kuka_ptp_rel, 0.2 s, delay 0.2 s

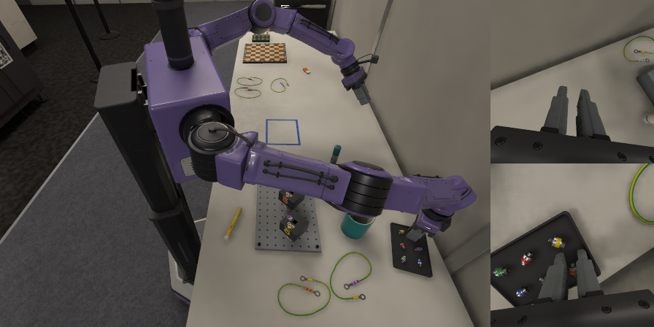R joints 88 38 55 48 -44 -74 78, 617 -406 16, 0 0 -100, 79 61 0, 17. L joints 108 11 33 54 10 -40 130, 725 83 169, 38 -52 -76, -81 -58 -1, 17. Torso joints 777. Base. Camera 32 -625 756, 17 66 -73, 96 -29 -3

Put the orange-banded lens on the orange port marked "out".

R: PTP_REL {A1 0.20, A2 0.12, A3 -0.05, A4 0.25, A5 -0.04, A6 -0.06, A7 0.13}
R: GRIP(8.0)
L: PTP_REL {A1 0.03, A2 0.03, A3 0.00, A4 0.07, A5 -0.01, A6 0.03, A7 -0.02}
